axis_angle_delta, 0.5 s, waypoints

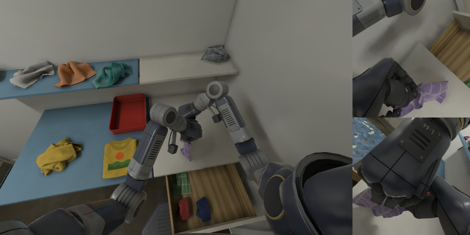R 467 -125 978, 6 0 -100, 0 100 0, 0, tips 19 44 124, 20 59 124, 8 52 126, -13 50 121, -27 52 109. L 390 -129 978, 18 3 -98, 13 99 5, 0, tips 13 -33 124, 17 -47 124, 4 -46 126, -12 -47 122, -27 -49 109. Base. Head -10 52. Camera 112 -19 1519, 60 -10 -79, -17 -98 0

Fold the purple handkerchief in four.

right position: 0.1 0.0 0.0; thumb: 0.2 3.6 -2.3; index: 0.0 -1.9 -0.8; middle: -0.3 -1.3 -0.7; ring: 0.0 0.0 0.0; little: 0.0 0.0 0.0
left position: 0.1 0.0 0.0; thumb: 0.4 -1.9 -0.6; index: 0.2 1.1 -0.5; middle: 0.1 0.6 -0.3; ring: 0.0 0.0 0.0; little: 0.0 0.0 0.0
base: -0.4 -0.1 0.0
